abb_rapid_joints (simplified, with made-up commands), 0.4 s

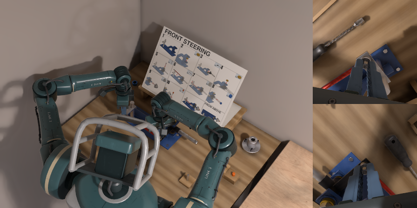R joints 103 1 -104 78 -74 80 -155, 456 62 121, 1 0 -100, -75 66 -1, 9. L joints 105 48 -107 92 -80 83 161, 500 256 122, -1 -1 -100, 88 48 -1, 9. Torso joints 375. Base. Camera -497 -378 1533, 59 28 -76, 46 -89 2
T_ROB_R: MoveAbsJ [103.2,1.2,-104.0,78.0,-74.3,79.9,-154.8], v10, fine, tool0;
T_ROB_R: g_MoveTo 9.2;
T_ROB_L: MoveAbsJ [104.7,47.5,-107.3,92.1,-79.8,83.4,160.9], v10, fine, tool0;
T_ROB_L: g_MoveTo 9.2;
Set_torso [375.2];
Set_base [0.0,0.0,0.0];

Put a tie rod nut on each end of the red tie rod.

T_ROB_R: MoveAbsJ [103.1,1.0,-104.5,77.7,-74.1,79.4,-149.0], v10, fine, tool0;
T_ROB_R: g_MoveTo 0.1;
T_ROB_L: MoveAbsJ [104.1,47.6,-107.1,92.2,-80.3,83.3,155.0], v10, fine, tool0;
T_ROB_L: g_MoveTo 0.0;
Set_base [-0.1,-0.1,0.0];
